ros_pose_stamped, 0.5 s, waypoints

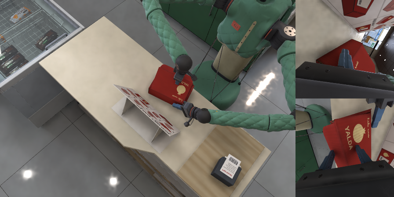R 711 -56 181, -16 -4 -99, 95 26 -16, 66. L 814 15 52, 13 -87 -47, 12 -45 88, 0. Base. Camera 1446 279 1499, -34 -26 -90, -69 72 5
right_pose: {position: {x: 0.7106, y: -0.0561, z: 0.1807}, orientation: {x: -0.605, y: -0.792, z: 0.066, w: 0.050}}
right_gripper: {position: 0.0658}
left_pose: {position: {x: 0.8137, y: 0.0153, z: 0.0521}, orientation: {x: 0.852, y: 0.086, z: 0.026, w: 0.516}}
left_gripper: {position: 0.0000}
base: {forward: 0.0000, left: 0.0000, turn_left: 0.000}

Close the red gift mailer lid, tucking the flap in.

right_pose: {position: {x: 0.6983, y: -0.0597, z: 0.1529}, orientation: {x: -0.602, y: -0.789, z: -0.099, w: -0.078}}
right_gripper: {position: 0.0547}
left_pose: {position: {x: 0.8139, y: 0.0154, z: 0.0520}, orientation: {x: 0.852, y: 0.086, z: 0.026, w: 0.516}}
base: {forward: 0.0000, left: 0.0001, turn_left: 0.000}
